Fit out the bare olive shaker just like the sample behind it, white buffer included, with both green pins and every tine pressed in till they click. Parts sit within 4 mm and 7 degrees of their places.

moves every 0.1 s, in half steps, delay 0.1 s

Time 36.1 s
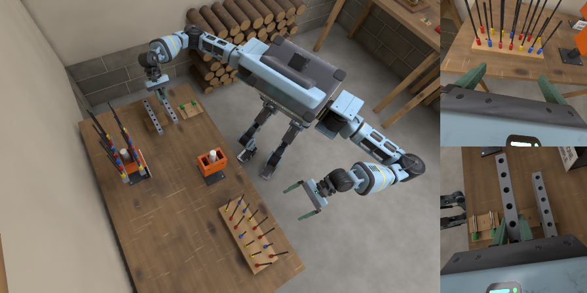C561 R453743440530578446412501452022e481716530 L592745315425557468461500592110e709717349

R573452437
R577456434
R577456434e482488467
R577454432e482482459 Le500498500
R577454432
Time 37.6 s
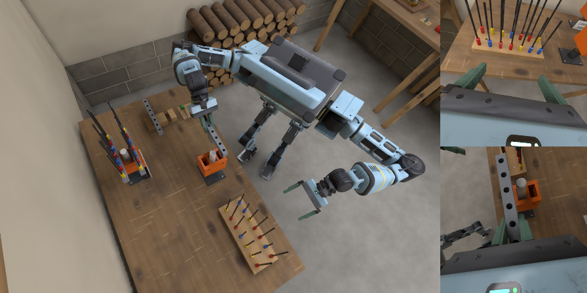C561 R508719384530579447412501452022e470703482 L592745315425557468461500592110e709717348

R535512438
R526508453
R513506475
hold
hold
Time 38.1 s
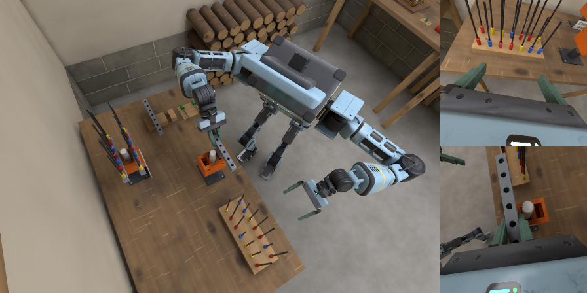C561 R514722373529579446412500453022e472701471 L592745315425557468461500592110e709717349

R500498500
R502500500
R502504500
R500508502
R500510500
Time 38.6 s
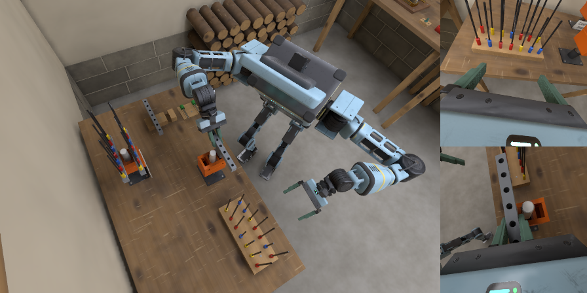C561 R514722373529579446412500453022e472702471 L592745315424557468461500592110e709717349

R500512500
R502512500500498500500
R500510500
R500510500
R500512500
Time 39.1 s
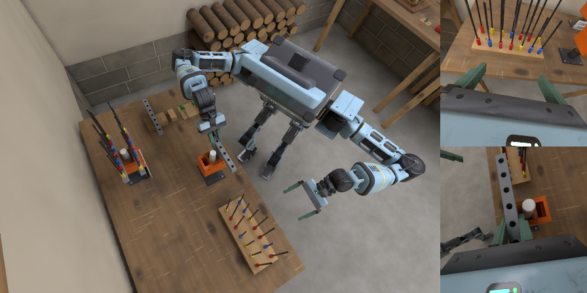C561 R514725373530579447412501452022e472703471 L592745315425557468461500592110e709717349

R500512500
R500510502
R500510502
R500510500
R500510500
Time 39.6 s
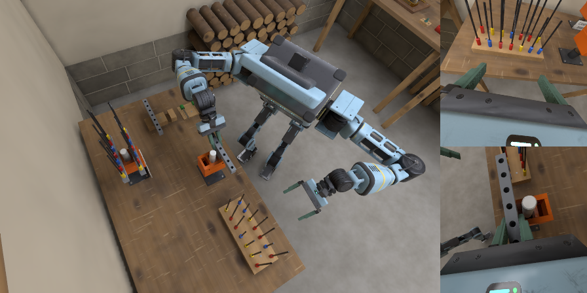C561 R514729373530579447412501452022e471705472 L592745315425557468461500592110e709717349

R500510500
R500512500
R500512500
R500510500
R500510500
